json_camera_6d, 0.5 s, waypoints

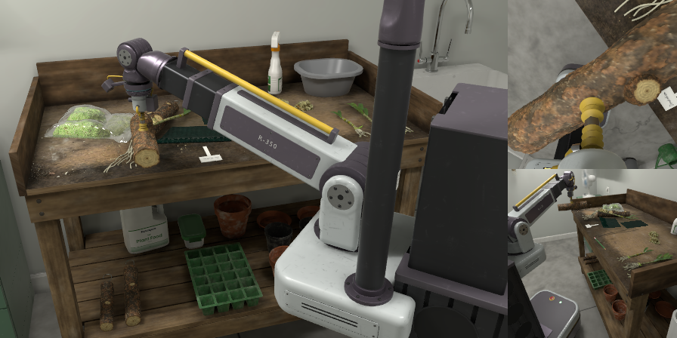R -282 -102 1315, 1 89 46, 15 -45 88, 0. Camera 1242, -1 -89 -46
{"arm": {"position": [-0.282, -0.102, 1.315], "rotation": [-0.989, -0.062, 0.134, 0.147, -0.453, 0.880], "gripper": 0.000}}

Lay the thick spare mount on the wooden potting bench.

{"arm": {"position": [-0.177, -0.184, 1.454], "rotation": [-0.989, -0.062, 0.136, 0.149, -0.457, 0.877], "gripper": 0.000}}
